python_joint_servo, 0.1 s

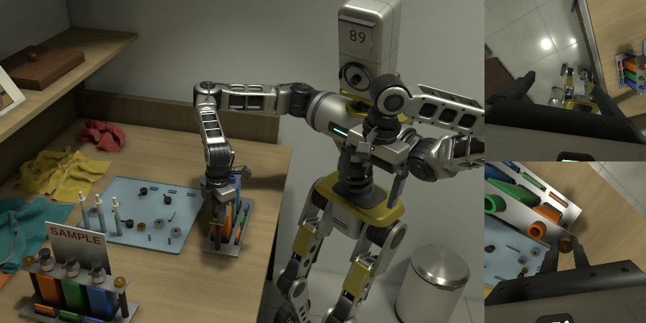R joints 94 41 -98 103 -89 83 -112, 441 -161 146, 0 0 -100, 12 99 0, 26. L joints 154 44 -123 95 -46 103 -137, 370 236 444, 0 0 -100, 0 -100 0, 110. Torso joints 440. Base. Camera 1058 590 977, -57 -61 -55, -74 67 4
right.servo_j([1.635, 0.719, -1.718, 1.799, -1.546, 1.457, -1.947])
right.gripper.move(0.026)
left.servo_j([2.694, 0.763, -2.144, 1.664, -0.805, 1.798, -2.384])
left.gripper.move(0.110)
torso.move(0.440)
base.move(0.000, 0.000, 0.000)

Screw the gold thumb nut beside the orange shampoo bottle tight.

right.servo_j([1.629, 0.720, -1.710, 1.799, -1.550, 1.461, -1.492])
right.gripper.move(0.017)
left.servo_j([2.693, 0.764, -2.144, 1.666, -0.805, 1.797, -2.383])
